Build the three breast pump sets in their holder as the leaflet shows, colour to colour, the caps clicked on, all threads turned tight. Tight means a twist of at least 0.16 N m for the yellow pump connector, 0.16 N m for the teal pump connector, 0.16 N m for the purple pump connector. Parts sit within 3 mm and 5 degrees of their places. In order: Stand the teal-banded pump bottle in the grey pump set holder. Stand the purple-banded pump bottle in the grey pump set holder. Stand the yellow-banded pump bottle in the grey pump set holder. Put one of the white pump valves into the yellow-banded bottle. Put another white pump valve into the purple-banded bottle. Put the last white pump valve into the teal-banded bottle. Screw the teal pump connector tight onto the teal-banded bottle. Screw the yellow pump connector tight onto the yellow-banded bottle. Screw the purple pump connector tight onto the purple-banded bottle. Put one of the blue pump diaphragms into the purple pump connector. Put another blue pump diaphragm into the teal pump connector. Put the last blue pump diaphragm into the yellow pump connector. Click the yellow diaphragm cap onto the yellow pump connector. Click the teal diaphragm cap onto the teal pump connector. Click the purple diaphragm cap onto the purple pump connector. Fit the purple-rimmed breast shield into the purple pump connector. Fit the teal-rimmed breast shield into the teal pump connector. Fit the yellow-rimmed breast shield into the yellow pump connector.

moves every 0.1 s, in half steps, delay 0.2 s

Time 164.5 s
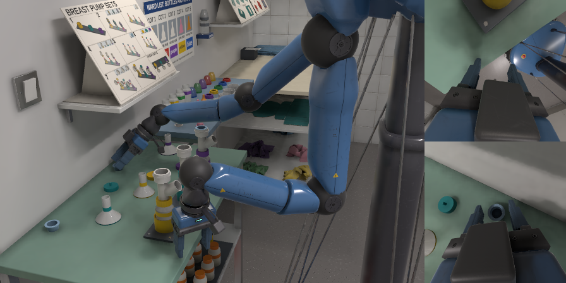C523 R410659589430567474465500594058e527600589 L483662471492598516589500545062e563627474

hold
hold
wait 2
R506478501
R517458503
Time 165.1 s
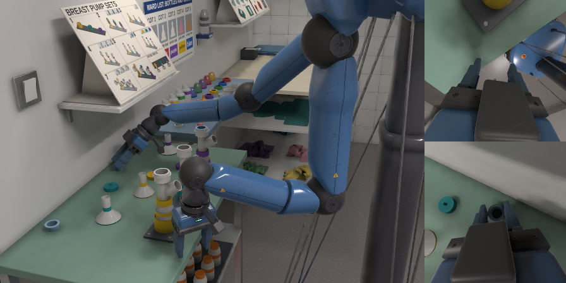C523 R409659589430567474465500594039e527600589 L483662471492598516589500545062e563627474

R546454505
R573460505
R589462506500500500500
R597460506
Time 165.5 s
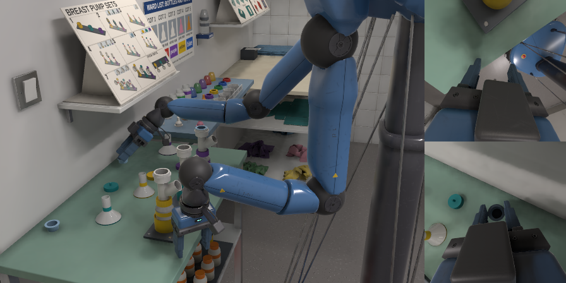C523 R417651590430567474465500594039e534606588 L483662471492598516589500545062e563627474

R598456500
R594450488
R586442473
R578438461
